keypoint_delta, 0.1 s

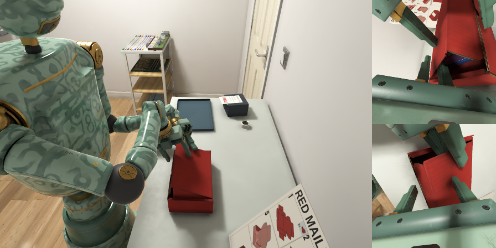R -46 607 611, 35 94 -4, 93 -35 -6, 76. L 10 610 648, 48 24 -84, -37 93 5, 17. Base. Camera 1552, -2 60 80, 100 3 0

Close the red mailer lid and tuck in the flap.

R500501500501499500493504501 L500498500503496500500504501 B500500500
